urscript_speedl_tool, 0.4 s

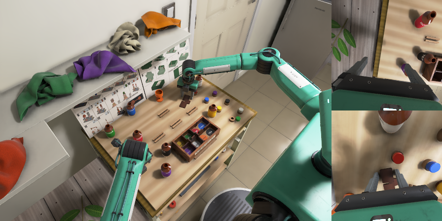R 99 927 835, 0 100 0, 92 0 -38, 48. L -139 801 333, -12 98 13, 74 0 68, 110. Base. Camera 953, -2 79 62, 100 3 0

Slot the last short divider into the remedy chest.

speedl(in_tool([0.000, 0.002, 0.006, 0.00, 0.00, 0.00]), a=5) # right
rq_move(181) # right
speedl(in_tool([0.000, 0.000, 0.000, 0.00, 0.00, 0.00]), a=5) # left
rq_move(0) # left
set_base([0.000, 0.000, 0.000])
